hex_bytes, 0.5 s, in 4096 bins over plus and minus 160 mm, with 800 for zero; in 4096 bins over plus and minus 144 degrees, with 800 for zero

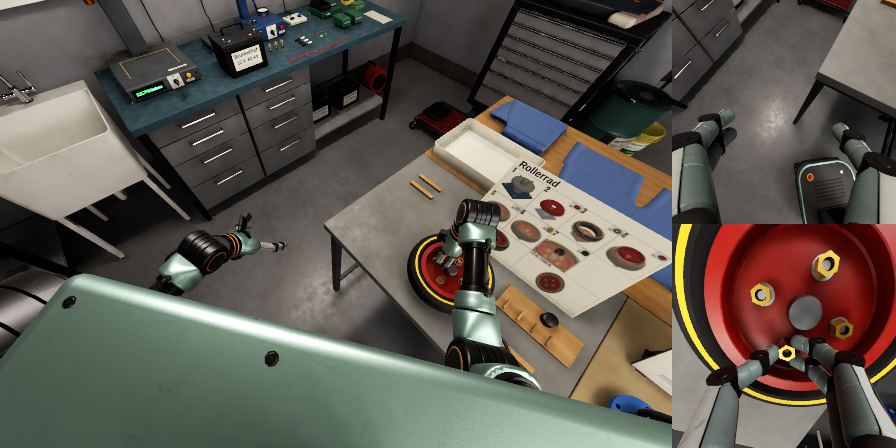R 323 708 306, 0 100 0, -42 0 -91, 10, tips 0 -13 146, 12 16 147, -12 12 147. L -211 646 342, 25 79 56, 92 0 -40, 107, tips 0 63 145, 12 -61 147, -12 -62 147. Base. Camera 797, 0 86 51, 100 0 0

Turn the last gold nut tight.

8218177FF8027FEB23FFF80086B7DB8007B07E48007C17EA80180480080080080026F800800800800800800800800800800800800
